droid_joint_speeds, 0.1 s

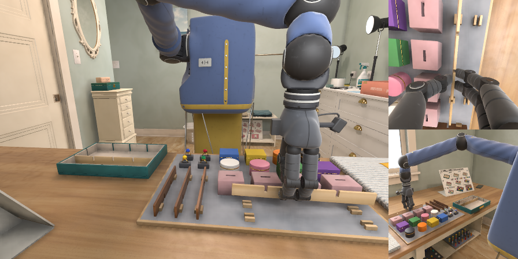R joints 104 -5 -117 72 -68 24 166, 819 197 818, -5 0 -100, 100 3 -5, 0, tips 0 -11 175, 15 11 177, -15 10 178. Torso joints 587. Base. Camera 1246 64 1059, -95 -15 -26, -15 99 -2

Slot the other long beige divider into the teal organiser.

[0.23, 0.10, 0.08, 0.21, -0.08, 0.05, 0.08, 1.00, 0.000, 0.000, 0.000, 0.000, 0.000, 0.000, 0.000, 0.000, 0.000, -0.003, 0.000, 0.000, 0.00]
